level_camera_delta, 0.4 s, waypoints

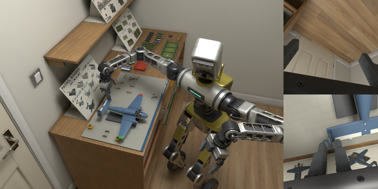R -269 1091 1222, 0 100 0, -31 0 -95, 15. L 265 957 600, -33 94 -6, 18 0 -98, 110. Base. Camera 1228, -2 67 74, 100 3 0

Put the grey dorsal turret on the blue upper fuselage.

R491482514493565490522 L500500500 B500500500
